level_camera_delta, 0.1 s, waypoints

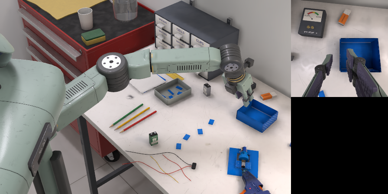R 308 977 1188, 31 90 32, 71 1 -71, 31. Camera 1061, -2 63 78, 100 4 0

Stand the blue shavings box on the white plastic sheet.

R505524504
